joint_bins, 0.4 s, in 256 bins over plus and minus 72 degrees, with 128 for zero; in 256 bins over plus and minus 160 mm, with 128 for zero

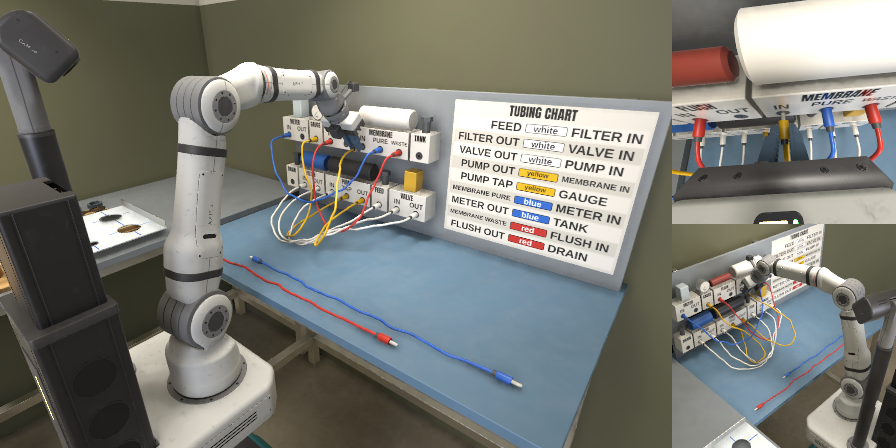R joints -9 9 86 -6 48 12, 664 74 263, 61 1 -80, 0 -100 -1, 13. Torso joints 281. Camera -255 -664 531, 68 61 -40, 66 -75 -2

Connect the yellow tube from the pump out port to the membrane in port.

128 131 124 128 129 127 1 128
